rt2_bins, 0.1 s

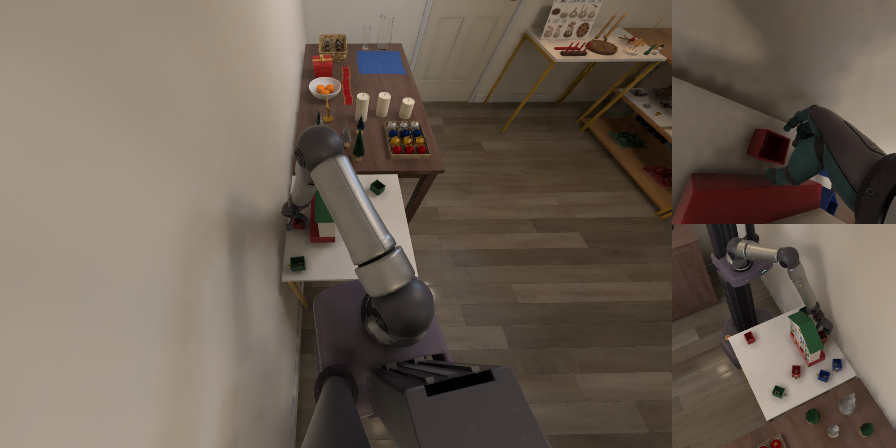R 564 215 61, 11 -32 -94, 50 84 -22, 46, tips 15 6 125, 15 88 125, 7 44 74, -10 40 66, -21 39 59. Base. Camera 8 143 935, 49 -9 -87, -19 -98 0

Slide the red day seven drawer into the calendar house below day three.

0 128 128 126 128 128 128 137 128 130 128 128 126 128 128 128 128 128 128 128 128 128 128 128 128 128
